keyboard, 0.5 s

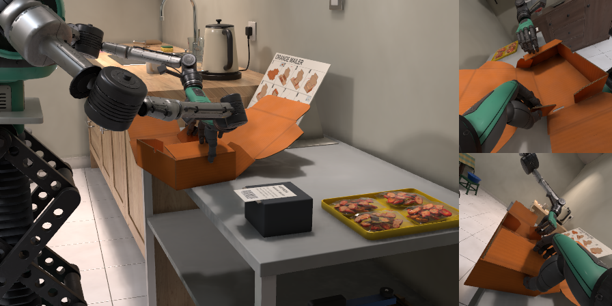R -59 386 1468, -13 91 40, -27 -42 87, 61, tips 15 9 125, 21 84 125, 4 85 125, -13 79 122, -27 81 109. L -118 399 1719, -18 97 -14, -55 2 84, 0, tips 15 -38 123, 23 -50 125, 4 -54 125, -12 -56 121, -27 -50 109. Base. Camera 1249, 0 26 96, 100 0 0

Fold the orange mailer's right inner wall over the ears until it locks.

R> thumb 0 -2 0 index 0 2 0 ring 0 5 0 little 0 7 0 L> d36 w7 e8 index 0 4 -2 middle 0 2 -1 ring 0 1 -1
